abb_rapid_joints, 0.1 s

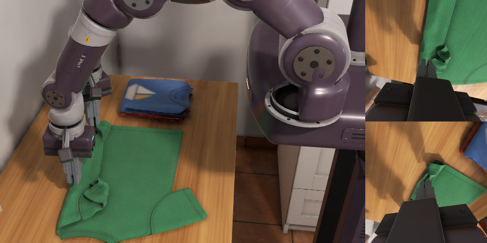R joints -17 69 -2 82 -2 30 70, 523 -56 858, 2 -1 -100, -79 -62 -1, 4. L joints -5 44 44 61 0 29 -82, 509 152 857, 4 -1 -100, -100 -6 -4, 5. Torso joints 787. Base. Camera 196 883 1555, 9 -80 -59, -99 -11 0
T_ROB_R: MoveAbsJ [-16.5,68.8,-1.7,82.2,-2.1,29.6,70.1], vmax, fine, tool0;
T_ROB_R: g_MoveTo 4.2;
T_ROB_L: MoveAbsJ [-4.7,43.8,44.3,60.7,0.4,28.7,-82.0], vmax, fine, tool0;
T_ROB_L: g_MoveTo 4.9;
Set_torso [786.7];
Set_base [0.0,0.0,0.0];

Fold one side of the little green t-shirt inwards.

T_ROB_R: MoveAbsJ [-15.9,69.9,-2.2,80.4,0.0,31.7,69.6], vmax, fine, tool0;
T_ROB_R: g_MoveTo 7.1;
T_ROB_L: MoveAbsJ [-4.8,46.2,42.5,58.8,0.2,31.6,-84.7], vmax, fine, tool0;
T_ROB_L: g_MoveTo 7.4;
Set_base [-0.1,0.0,0.0];
